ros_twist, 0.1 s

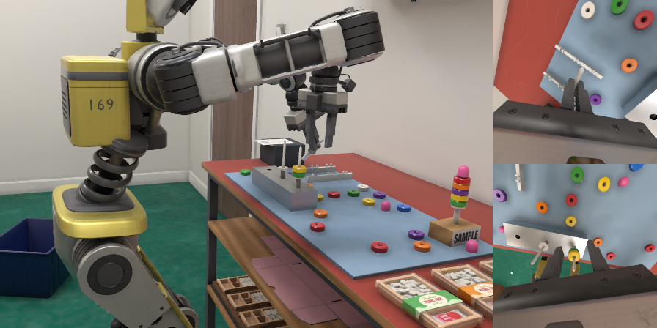R 440 -66 166, -1 0 -100, 36 -93 0, 44. L 551 111 111, 40 -5 -91, -89 -23 -38, 4. Base. Camera -208 -993 386, 43 87 -25, 90 -43 4

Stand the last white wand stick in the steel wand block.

right_twist: {linear: {x: 0.098, y: 0.004, z: -0.075}, angular: {x: 0.00, y: 0.00, z: 0.00}}
right_gripper: {position: 0.044}
left_twist: {linear: {x: -0.112, y: 0.012, z: 0.049}, angular: {x: -0.69, y: 0.03, z: -0.01}}
left_gripper: {position: 0.000}
cmd_vel: {linear: {x: 0.000, y: 0.000}, angular: {z: 0.00}}
